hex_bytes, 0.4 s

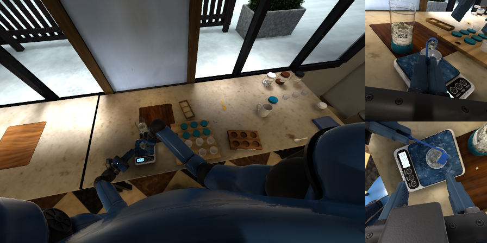R -214 764 329, -42 91 0, 0 0 100, 66. L -324 825 295, 51 18 84, 86 1 -52, 6. Base. Head -10 57. Camera 922, 0 84 54, 100 0 0

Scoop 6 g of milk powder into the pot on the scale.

8008008008008008004BD9017FE80C7EF58F847FFF800800800800800
